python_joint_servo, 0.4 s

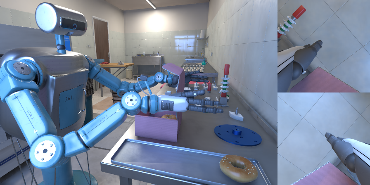R joints 56 23 -33 98 -3 -39 133, 737 -123 217, 66 75 2, 75 -66 -6, 29, tips 56 104 74, 27 143 97, 4 154 102. L joints 58 26 -18 80 57 -28 74, 772 210 216, 51 -86 2, -86 -50 7, 30, tips 56 -104 74, 27 -144 97, 4 -153 102. Torso joints 157. Base. Camera 667 -702 380, -21 94 -26, 98 21 -2
right.servo_j([0.970, 0.394, -0.568, 1.716, -0.061, -0.686, 2.319])
right.gripper.move(0.029)
right.move_thumb(0.056, 0.104, 0.074)
right.move_index(0.027, 0.143, 0.097)
right.move_middle(0.004, 0.154, 0.102)
left.servo_j([1.014, 0.456, -0.310, 1.403, 0.992, -0.488, 1.292])
left.gripper.move(0.030)
left.move_thumb(0.056, -0.104, 0.074)
left.move_index(0.027, -0.144, 0.097)
left.move_middle(0.004, -0.153, 0.102)
torso.move(0.157)
base.move(0.000, 0.000, 0.000)

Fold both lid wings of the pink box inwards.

right.servo_j([0.959, 0.340, -0.565, 1.719, -0.123, -0.719, 2.322])
right.gripper.move(0.030)
right.move_middle(0.004, 0.153, 0.101)
left.servo_j([1.020, 0.434, -0.322, 1.399, 0.981, -0.489, 1.292])
